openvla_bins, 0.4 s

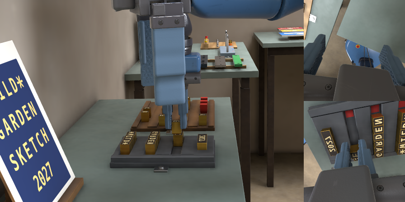R 44 37 920, 5 97 22, -99 2 12, 16. L 9 -19 529, 5 97 22, -14 -21 97, 94. Base. Camera 1125, -5 -97 -22

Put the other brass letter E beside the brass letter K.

129 130 129 128 128 128 0 128 128 128 128 128 128 255 128 128 128
